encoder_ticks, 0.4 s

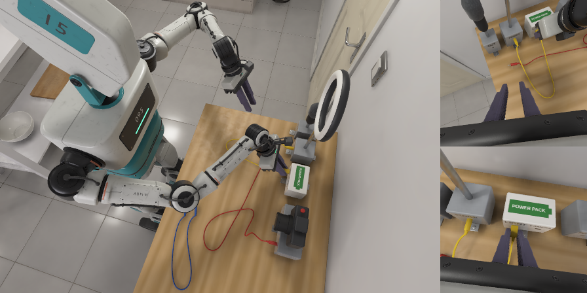R joints 68 -9 -66 56 31 -83 58, 637 73 902, 51 0 -86, 0 -100 0, 16. L joints 76 72 -62 130 77 -83 42, 451 262 1020, 45 -12 -88, -26 -97 0, 28. Torso joints 370. Base. Camera 514 -341 1827, -14 43 -89, 96 27 -2
2823,1941,1299,2689,2396,1109,2709,16,2910,2864,1341,3530,2924,1104,2526,28,370,0,0,2048

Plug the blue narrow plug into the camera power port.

2822,1941,1299,2693,2397,1103,2711,27,2911,2864,1341,3530,2924,1104,2527,28,370,0,0,2048
